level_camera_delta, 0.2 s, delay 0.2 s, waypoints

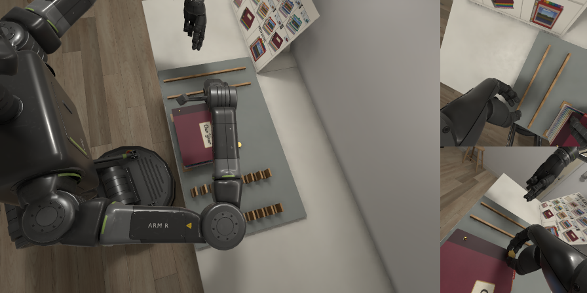R 28 701 401, 0 100 0, -9 0 100, 11, tips 14 32 124, 24 57 125, 6 60 125, -10 43 56, -22 42 51. L -26 645 592, -15 67 -72, -16 -74 -65, 15, tips 15 -32 125, 24 -62 126, 6 -62 126, -10 -41 66, -21 -40 59. Base. Camera 1592, 9 94 32, 100 -9 0

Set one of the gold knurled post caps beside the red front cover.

R500508500500500500489t501511497i499495498m500494497r500500500l500500501 L500500499500500500501t500500500i500501500m500500500r500500499l500500499 B500500501
